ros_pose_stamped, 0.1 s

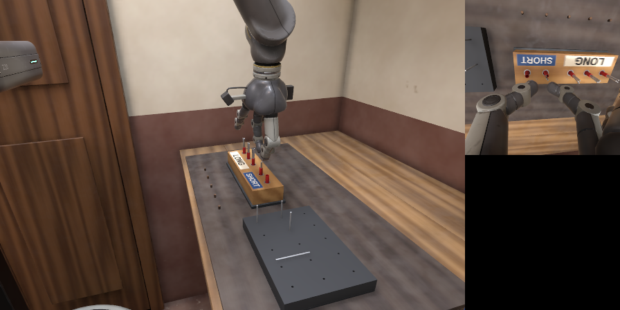R 636 5 142, 1 12 -99, 3 99 12, 13, tips 0 -19 176, 30 122 159, 0 18 178, -30 123 158. Camera 399 -584 397, 24 89 -40, 96 -27 -3
pose: {position: {x: 0.6360, y: 0.0054, z: 0.1416}, orientation: {x: 0.013, y: 0.998, z: 0.061, w: 0.004}}
gripper: {position: 0.0134}
thumb: {thumb_x: 0.0000, thumb_y: -0.0191, thumb_z: 0.1757}
index: {index_x: 0.0303, index_y: 0.1223, index_z: 0.1586}
middle: {middle_x: 0.0000, middle_y: 0.0176, middle_z: 0.1784}
ring: {ring_x: -0.0303, ring_y: 0.1231, ring_z: 0.1583}

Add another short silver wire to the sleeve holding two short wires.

pose: {position: {x: 0.6317, y: -0.0390, z: 0.1474}, orientation: {x: 0.013, y: 0.998, z: 0.062, w: 0.002}}
thumb: {thumb_x: 0.0000, thumb_y: -0.0190, thumb_z: 0.1757}
index: {index_x: 0.0303, index_y: 0.1244, index_z: 0.1574}
middle: {middle_x: 0.0000, middle_y: 0.0177, middle_z: 0.1784}
ring: {ring_x: -0.0303, ring_y: 0.1239, ring_z: 0.1575}
